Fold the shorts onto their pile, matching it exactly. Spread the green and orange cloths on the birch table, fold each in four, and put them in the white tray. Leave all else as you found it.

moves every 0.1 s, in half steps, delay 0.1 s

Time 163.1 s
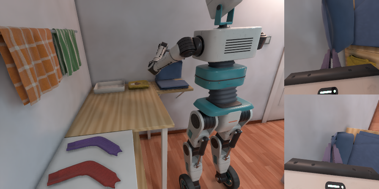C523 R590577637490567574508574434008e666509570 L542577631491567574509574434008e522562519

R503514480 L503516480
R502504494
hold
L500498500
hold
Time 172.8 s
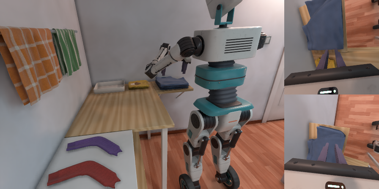C523 R596595595497595531510531405026e672519572 L547595589497595531511531406027e516566510

L498500500
hold
hold
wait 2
R502502502
hold
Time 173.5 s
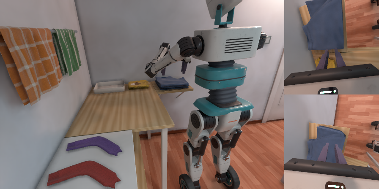C523 R596595595497595531511531405026e672519572 L547595589497595531511531405027e516565511

hold
hold
L495500524504500500497
L492502550508500502495
L491504562510500502500
L489504567512500501500
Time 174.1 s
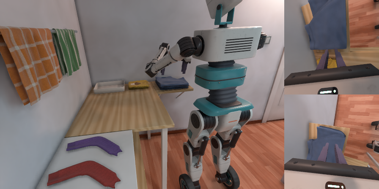C523 R596595595497595531511531405026e672519572 L546595595496594533511533406027e517564512

L487506571514500501500
L487512573514502501496
L487516573514502501500
L489516571516500501500
L489520569516500501500e515498513
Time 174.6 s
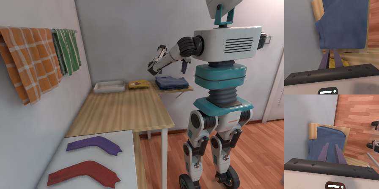C523 R596595595497595531511531405026e672519572 L542598614495590543510544410018e522563518

L491522566516500501496e515498511
L491524562518500501500e516504509
L493528558516500503500e518504509
L494530552516500503500
L496528546514500501496
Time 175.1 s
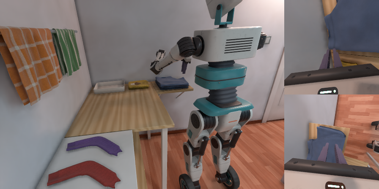C523 R596595595497595531511531405026e672519572 L539605632494583555509556417014e527562522

L496534538508500500500
L497538532504500500500
L497542526
L499540522
L501536512502500500500
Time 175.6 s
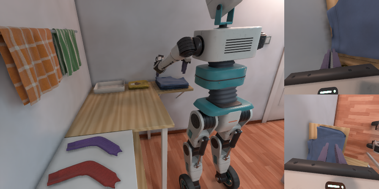C523 R596595595497595531511531405026e672519572 L538615642493579560509561421009e534562526

L500530504502500500491
L498526500
L500520500
L500514500
L500510502
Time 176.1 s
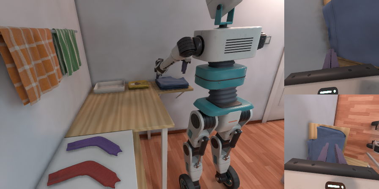C523 R596595595497595531511531405026e672519572 L538622643493579561509562422000e537563527

hold
hold
L500486494498500500510
L501462488498500500518
L501440486
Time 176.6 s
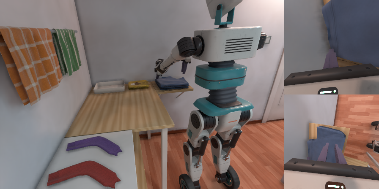C523 R596595595497595531511531405026e672519572 L538621643493579561509562422000e537563527

L501432480500500500527e467494487
L503434474e465494486
L505438470500500500509e467494485
L505444468e473498485
L503456470e477498487
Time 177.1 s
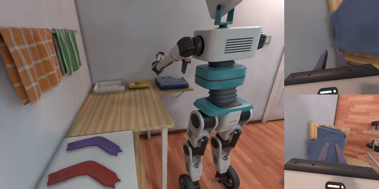C523 R596595595497595531511531405026e673519572 L539604637493578562508562422036e528562523

L501476482e488498493
hold
hold
L500500500
hold
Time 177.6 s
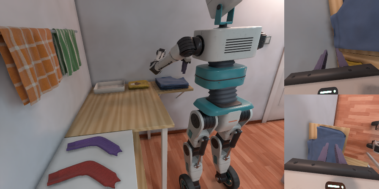C523 R596595595497595531511531405026e672519572 L539598633493579561508562422036e525562521

L498498500500502502500
L494498500500506510500
L488494503503512520500
L482488503507520530500e492508490
L478482503508528540500e491512486
L476476501508532550500e489510484
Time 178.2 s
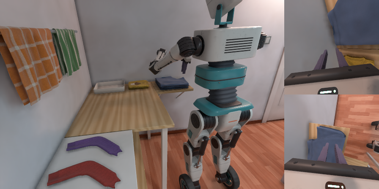C523 R596595595497595531511531405026e672519572 L537596633488575565492564424036e524563520

L476468501509536558500e485508481
R500500500 L480464501509540566500e483508479
L482458499508544576500e481508477
L490450496508544584500e481510475
L500444492506544588500e481510473
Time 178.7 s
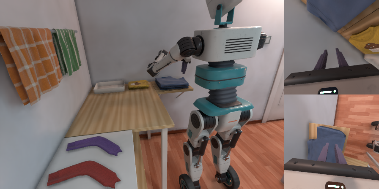C523 R596595595497595531511531405026e672519572 L531587633474558577432545443036e519565514

L509438488506544592500e481508471
L519438483506542596500e481508469
L529436477506538596500e481506471
L539438472506534596500e481506471
L545438468508530594500e483506471
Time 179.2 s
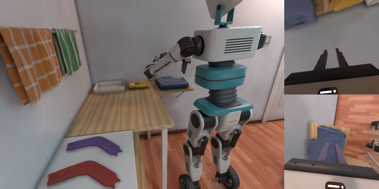C523 R596595595497595531511531405026e672519572 L535570629470526592407469479036e514567506

L550440464508524590500e485504473
L552446460510520584500e485502473
L552452458512518578500e485502473
L548458458511514570500e487502477
L544462462511510560500e489500480
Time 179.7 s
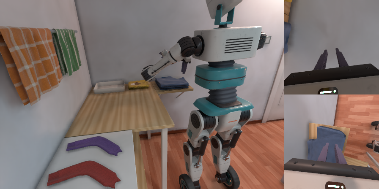C523 R596595595497595531511531405026e672519572 L549554618483498598459409491036e509568498

L538468466510508550500e491500482
L531476471510506538500e493500484
L523484479507504528500e496500490
L513490487505502516500e496500494
L506496496502502506500e498500498
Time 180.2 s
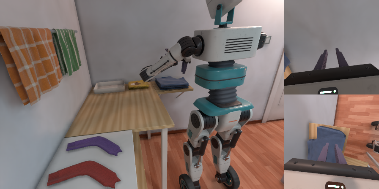C523 R596595595497595531511531405026e672519572 L558546610494484599501401484036e507568494

hold
hold
hold
R506490508508498502500
R511480516518496505500
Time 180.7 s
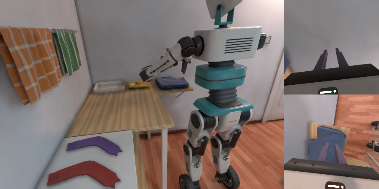C523 R596595595496595531511532406026e672519572 L559545609495483598504402483036e506568494

R515474521524496507500
R519472521526496505503
R519470523526496505500e530476499
R519466525528494507500
R519464527530494507500
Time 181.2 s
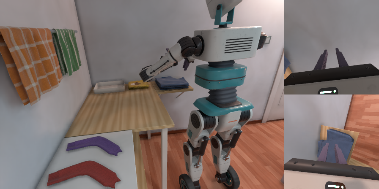C523 R601587601489584553512554417027e680514572 L559545609495483598504402483036e506567494

R521464525532494509500
R521460527534494508500
R523458527534494508500
R523456527534494508500
R523456527534494508503
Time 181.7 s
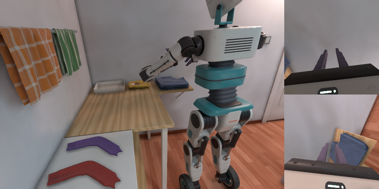C523 R607576609479562576511578439029e690511571 L559545609495483598504401483036e506567493

R523456527536494508500e528494493
R523456525536494508500e528498493
R523454525534494506500
R523456523534494506500
R523458523534494508500
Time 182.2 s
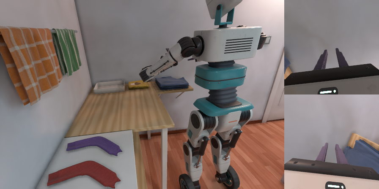C523 R613563616470532590507595469032e700511569 L559545609495483598504401483036e506568494

R521458523534494508500 L500500500
R521458519532494509503
R521460517530494507500
R519464515528494507500
R517466515526496507504e528528491
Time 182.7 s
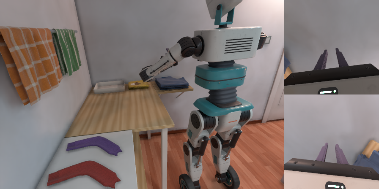C523 R619552621463501593501600500032e709515567 L559545609495483598504401483036e506568494

R517470513524496505500
R514476509520496505500
R508486506512498503500
hold
hold
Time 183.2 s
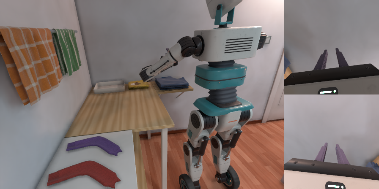C523 R622546624461483590496599517036e714520565 L559545609495483598504401483036e506567494

hold
Re506512498
Re522538489
R500500500e525554485
Re527560481
Re525560479
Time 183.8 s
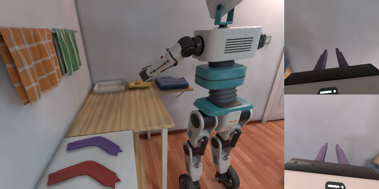C523 R622546624461483591496599516036e717527563 L559546609495483598504401483036e506568494

Re519556479
Re515552479
Re513552477
Re509556476
Re507556474
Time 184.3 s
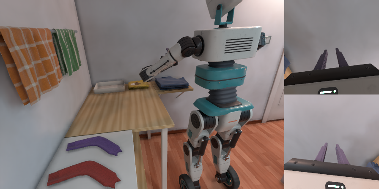C523 R622546624461483591496599516036e722542557 L559545609495483598504401483036e506568494

Re503554474
Re501554472
Re497554470
R500500500e495554468
Re491556468
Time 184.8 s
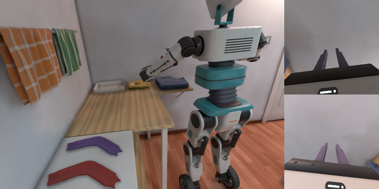C523 R622546624461483590496599516036e723558550 L559545609495483598504401483036e506567494

Re486556467
Re489538474
hold
R500500500
hold
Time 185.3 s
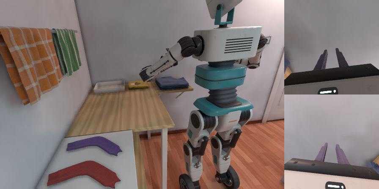C523 R622546624461483590496599517036e720568543 L559545609495483598504402483036e506567494

hold
B501500500
B509500500
L500500500 B523500500
B536500500
B539500500
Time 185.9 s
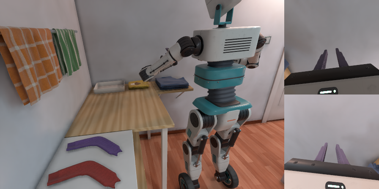C523 R621545627461483590496598517036e719568547 L558545612495483598504402483036e505567498

B532500500
B516500500
B503500503
B500500509
B502500516
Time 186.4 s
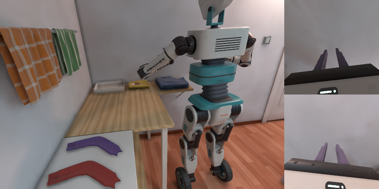C523 R618546642461483590496599517036e716568561 L554545627495483598504401483036e502567511

B505500523
L498502500 B508500530
L498500498 B510500537
R498500500 B511501543
B512501549
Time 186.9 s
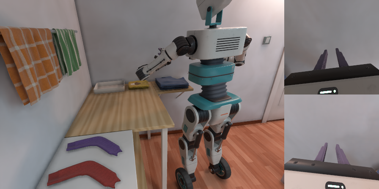C523 R602546643452483586494598516036e707568573 L540545622485483597505401484036e499567501

L498500498 B513501555
R498500500 B514501560
B516501564
L498500500500498500500 B517501568
B518501572
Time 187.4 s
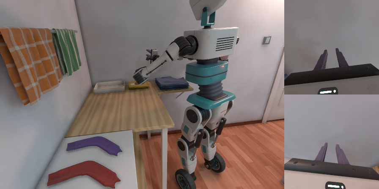C523 R564546642434483573491598515036e683569597 L509545608464483592509401485036e496567481

B518501576
B519501578
R500500498500498500500 B519501580
B519502581
B520502581
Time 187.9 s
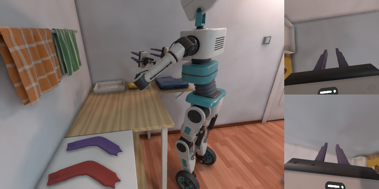C523 R517546628415483551487598511036e644569620 L474545579438483577513401489036e499567455

B520501581
B519501581
R500500500 B519502579
B519502577
B518501575
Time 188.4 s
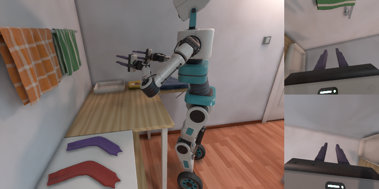C523 R474546599404483522484598507036e597569630 L448545539417483554516401493036e510567428

B517501572
B516501568
B515501563
B514500558
R502500502 B513500553
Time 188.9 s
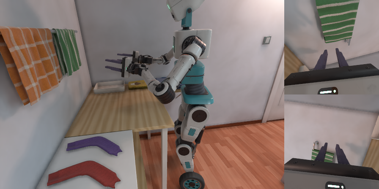C523 R445546564402483495483598502036e555569627 L437545499406483529517401498036e526567409

L500500502 B512501548
L500500502 B510501541
B509500535
B507500528
R500500502 B505500521
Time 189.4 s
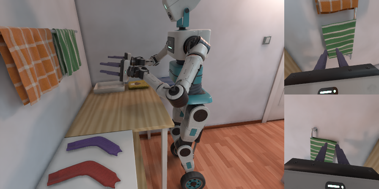C523 R432546537404483477483598499036e530568619 L435545472402483512517401501036e539568400

L500500500 B503500514
R502498504500502500500 L500498502 B502500507
hold
hold
hold
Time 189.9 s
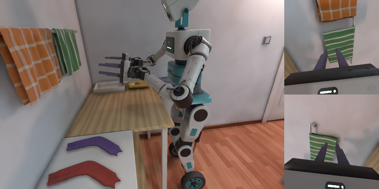C523 R429546531405483474483599498036e523569617 L435545466402483508517401501036e542568398

L500500500500502500500
hold
hold
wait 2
R500498500
Re496506500 L500498500e496506498
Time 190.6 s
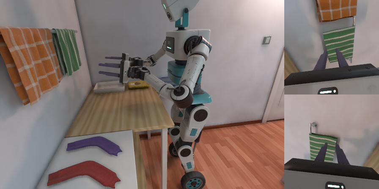C523 R429546531405483474483599498036e523569617 L435545466402483508517401501036e543567398

Re492512500 Le492512498
Re490514500 Le492514498
Re490514500 Le490514498
Re490516500 Le490516496
Re488518501 Le488518497
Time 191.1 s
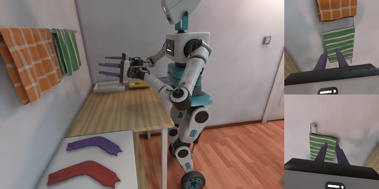C523 R429545531405483474483599498036e521571617 L435545466402483508517401501036e541570397

Re486520501 Le486520499
Re484522499 Le484522499
Re484522499 Le484522499
R500498500e484522499 Le484522499
Re484522499 Le484522499
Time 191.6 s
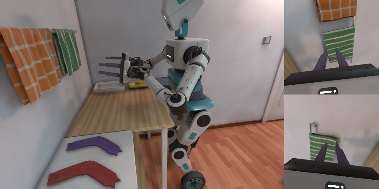C523 R429545531405483474483599498036e517577617 L435545466402483508517401501036e537576397

Re484522499 Le484522499
Re484520497 L500500500e484520501
Re484520497 Le484520501
Re484520497 Le484520501
Re484520497 Le484520501
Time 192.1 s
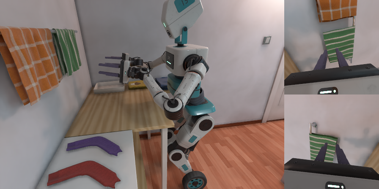C523 R429545531405483474483599498036e513583616 L435545466402483508517402501036e533582396

R500500500e484520497 L500500500e484518501
Re486518497 Le486516503
Re490514496 Le488514503
Re492512496 Le492512502
Re494510498 L500502500e494510500
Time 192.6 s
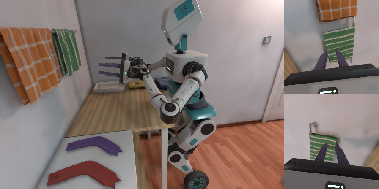C523 R429545531405483474483599498036e509588615 L435545466402483509517401501036e529587397

Le494506502
R500502500
R500502500
hold
hold
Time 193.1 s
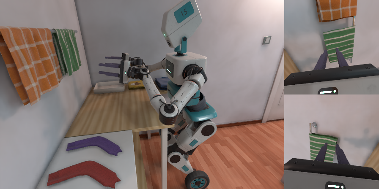C523 R429545531405483474483598498036e507590614 L435545466402483509517402501036e528588397

R483506487498500508500 L483508487498500508500
R467512474499500516500 L467514476499498516500
R456516464499498520500 L454520468499498520500
R454516464497498524500 L452518468497500524500
R452514464497498526500 L450518468497500526500
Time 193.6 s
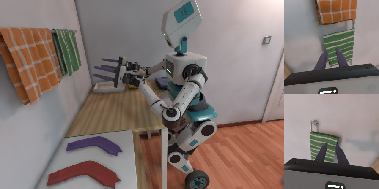C523 R422548525408471474471596497036e507595609 L428548460405471508529404503036e531593397

R448514464497498528500 L449518470497498528500
R447510472497500528500e493536444 L447512476497498530500
R449508478497500528500e491526444 L447508480497498528500
R447502484497498528500e488512447 L447504484497498528500e474524551
R447502488497498528500e478492453 L447500488497498528500e462498542
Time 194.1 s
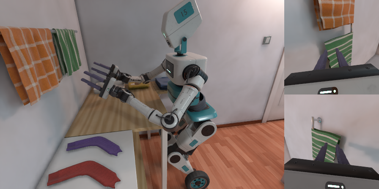C523 R407551517419447474447584494036e505606594 L413552453415447507553415506036e531606406

R450498492497500526500 L450500494497500526500
R454496494499500524500 L454496496497500526500
R460496494499500522500 L460494498497500522500
R466498496497500518500 L466496498497502518500
R480498497498500510500 L480498497498500510500
